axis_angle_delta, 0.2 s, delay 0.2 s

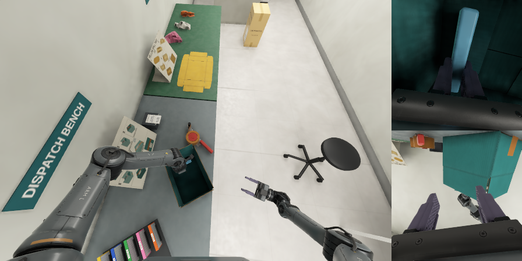R 279 -305 130, 41 91 -7, -89 38 -25, 64. L 401 108 74, 17 8 -98, -89 -41 -19, 20. Base. Head 0 64. Camera 222 0 1004, 44 0 -90, 0 -100 0

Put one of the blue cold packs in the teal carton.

right position: 0.0 0.0 0.0
left position: -0.1 0.0 -0.2; gripper: 2.6
base: 0.0 0.0 0.0
